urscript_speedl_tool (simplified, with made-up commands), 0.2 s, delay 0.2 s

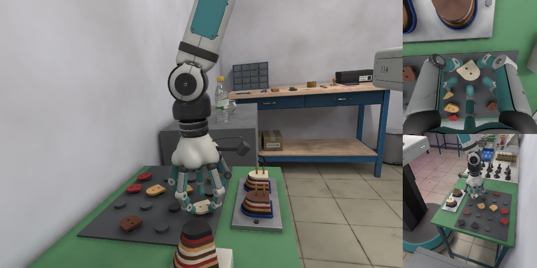R -25 270 464, 0 100 0, -94 0 -33, 56, tips 0 -36 146, 34 -11 146, 21 29 146, -21 29 147, -34 -11 147. Base. Camera 303, -2 26 97, 100 9 0

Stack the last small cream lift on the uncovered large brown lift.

speedl(in_tool([-0.001, -0.002, 0.008, 0.00, 0.00, 0.00]), a=5)
rq_move(185)
set_thumb([0.000, 0.015, 0.000])
set_index([-0.030, 0.010, 0.000])
set_middle([-0.025, -0.025, 0.000])
set_ring([0.011, -0.016, 0.000])
set_little([0.015, 0.005, 0.000])
set_base([0.000, 0.000, 0.00])
